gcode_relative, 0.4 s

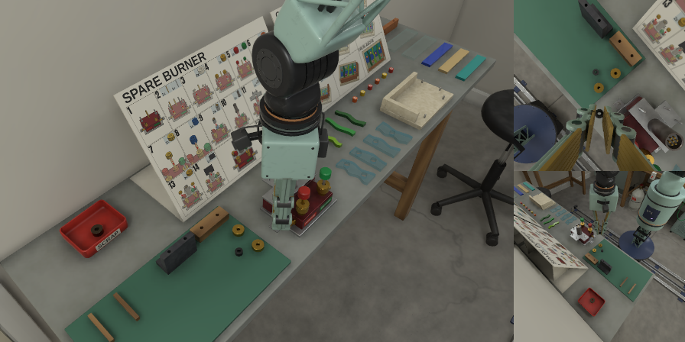R 704 -104 110, 1 0 -100, 65 -76 0, 14. Camera 408 293 753, 46 -51 -73, -74 -67 0

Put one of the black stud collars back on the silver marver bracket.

G91 G1 X26.9 Y-64.4 Z43.4 A0.0 B0.1 C6.9 S0.3
